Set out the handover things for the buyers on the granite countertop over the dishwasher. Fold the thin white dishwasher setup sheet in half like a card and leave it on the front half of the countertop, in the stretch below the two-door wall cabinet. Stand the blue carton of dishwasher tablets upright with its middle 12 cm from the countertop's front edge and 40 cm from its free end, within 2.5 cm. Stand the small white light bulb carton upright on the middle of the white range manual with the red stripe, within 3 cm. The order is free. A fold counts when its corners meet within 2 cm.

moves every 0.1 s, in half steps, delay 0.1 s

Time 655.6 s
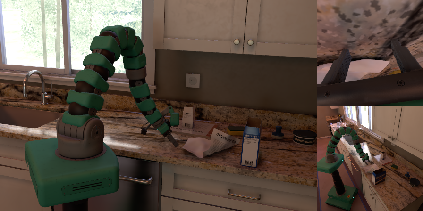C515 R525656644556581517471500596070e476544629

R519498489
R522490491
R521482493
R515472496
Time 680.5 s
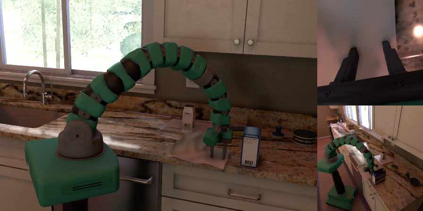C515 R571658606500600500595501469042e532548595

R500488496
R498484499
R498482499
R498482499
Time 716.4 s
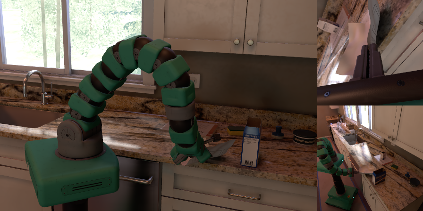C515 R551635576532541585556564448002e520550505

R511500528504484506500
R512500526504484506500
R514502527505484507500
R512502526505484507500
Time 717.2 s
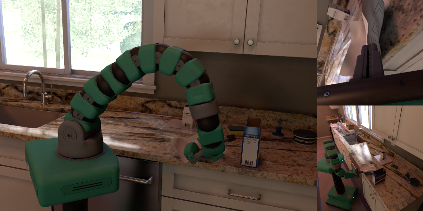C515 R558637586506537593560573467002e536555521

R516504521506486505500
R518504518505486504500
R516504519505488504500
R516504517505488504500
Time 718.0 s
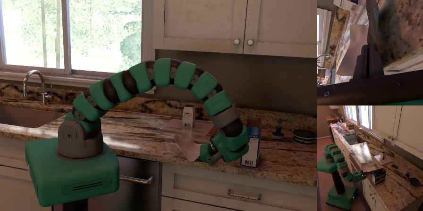C515 R565639594484532593558579483002e547565527

R520508514505490504500
R519506516505488504500
R517506515504490506500
R519504511505492504500
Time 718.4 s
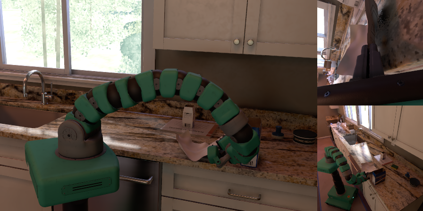C515 R570642598472528592556582492002e554575529

R514504509505492504500
R508502506
hold
hold
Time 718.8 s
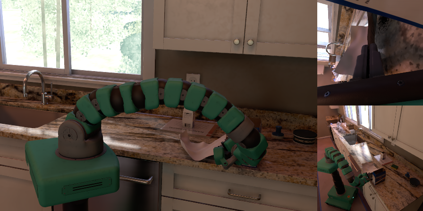C515 R573643600467525591554584496002e556580530

hold
hold
hold
hold
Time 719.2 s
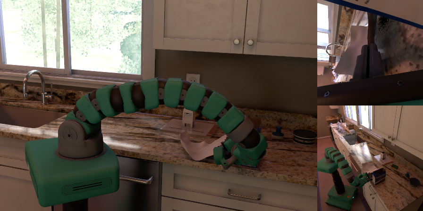C515 R573643600468525591554584496002e556580530

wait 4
R498498499500500500540
R498498499500500500540
R498496499500500500540
R500496500500500500540
R500498500500500500528
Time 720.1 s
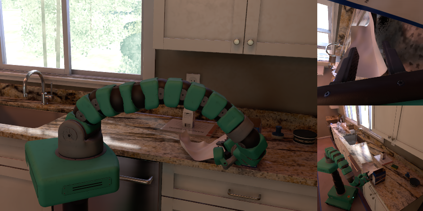C515 R573643600468525591554584496042e556580530

hold
R498496499
hold
hold
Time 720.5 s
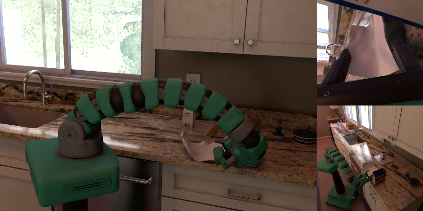C515 R573643600468525591554584496070e556580530

hold
hold
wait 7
R508502470
R517508442
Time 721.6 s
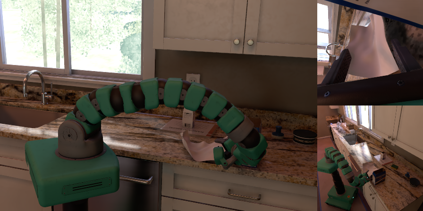C515 R573643600468525591554584496070e556580530

R519506429500504496500
R509502435500508491500
R497492452499512484500
R487484476498516481500
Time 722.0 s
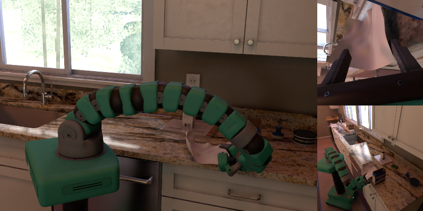C515 R576644584473527593558581494070e554579517

R482478491497518479500
R481478489497518479500
R481478489497518479500
R481478489497518479500
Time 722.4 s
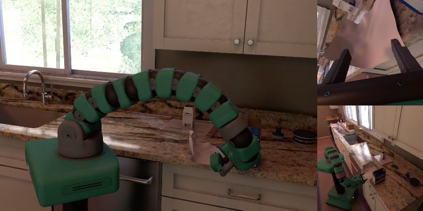C515 R572640582491531595569571483070e546567515

R481478489495516478500e463452498
R483476490497516479500e462458495
R484476488497516479500e458464491
R486472489497518479500
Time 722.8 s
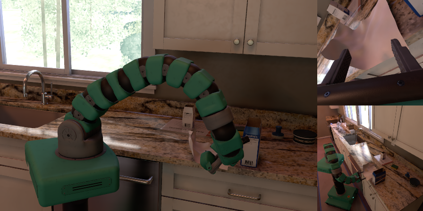C515 R568637579510532594576559472070e537559512

R485474486497518479500
R482476487497516479500
R484478488496514480500e459482485
R485482490498512486500
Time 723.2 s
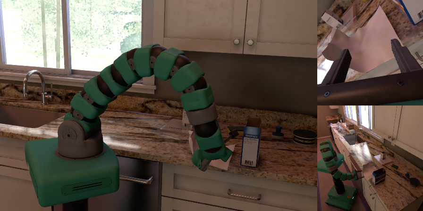C515 R564632577528532591580545460070e527554506

R492490494497508492500
R497494496499502497500
R500496500
hold
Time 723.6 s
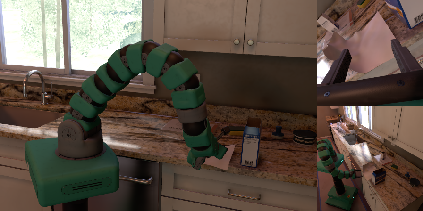C515 R563630576534531589580541455070e524553504

R499496502498498499521
R501490503495498496500
R499484506490496493500
R499478511485492490500
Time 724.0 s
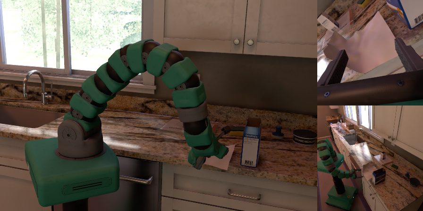C515 R563629576533533588581538455091e523550506

R500472513478488485500
R501468516474486481500
R500464518472484480500
R500464518472484480500e484434566
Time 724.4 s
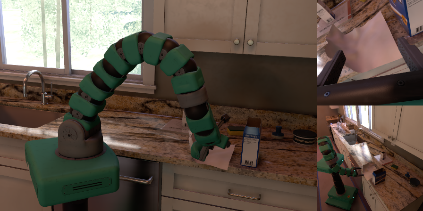C515 R563624579530542586588523458091e522541512

R502462519472484480500
R502462519472486480500
R503462517472486480500
R503462517472484480500
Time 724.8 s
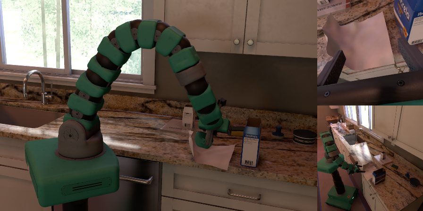C515 R564616583528557577594499467091e516524530

R500464518471484482500
R502462519472486480500
R501462521472486480500
R499468520472484480500
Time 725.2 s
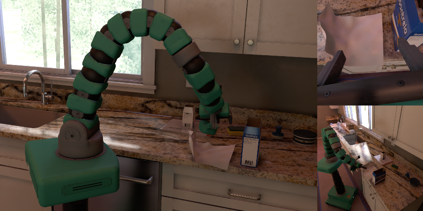C515 R564609586529567568596481479091e511515540

R499474526472482480500
R494480535475480479500
R491488542476480480500
R486494547478478481500
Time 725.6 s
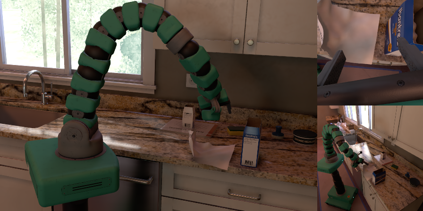C515 R564604593531576556592462501091e502508558

R486498549478478481500e473494565
R487498549476478480500
R488496552476476480500
R488494552478476481500
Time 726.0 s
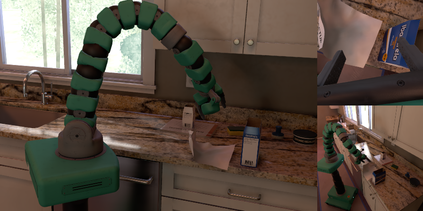C515 R562604603534581548584451524091e497507572

R487496549479478479500
R486498549479478479500
R487498551476476480500
R488496552476476480500
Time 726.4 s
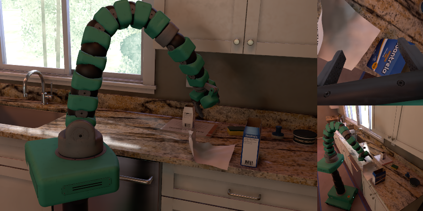C515 R559603614538583541570445546091e490507584

R485498550478478481500
R478504545478480481500
R473510542474480481500
R463520535470482483500
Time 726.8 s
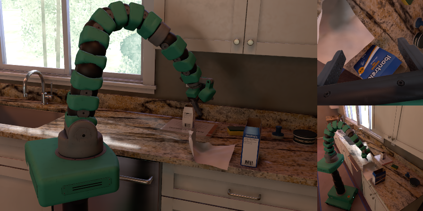C515 R556604625544584533552446567091e481510597

R450530529469484485500
R444536524469486485500
R442536523468488484500
R442538523466488484500
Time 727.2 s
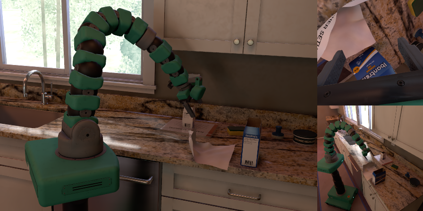C515 R546611630550584519537459583091e463519614

R443538521468488484500
R445538518468488484500e402580551
R444542515467488486500e411580542
R450550507466490488500e425580535
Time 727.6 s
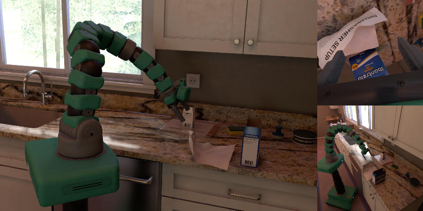C515 R534619635560580504525477594091e442537626

R461560499467492491500e450576534
R472572489468496493500e477564533
R480578482469498496500e495562533
R486582478470500497500e507564532
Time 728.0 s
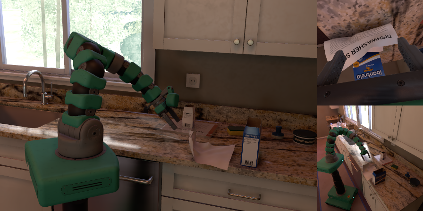C515 R527634634566574487519500598091e434553633

R488574479475500497500
R491560482482500500500
R495540487488500501500
R499516493
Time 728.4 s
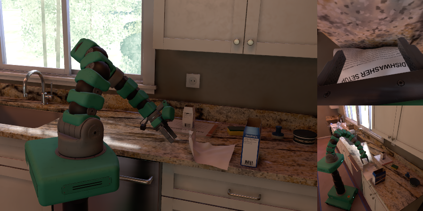C515 R525649630567570475519516597091e436563638

R499502497497500501500
hold
hold
R513500495500502500500
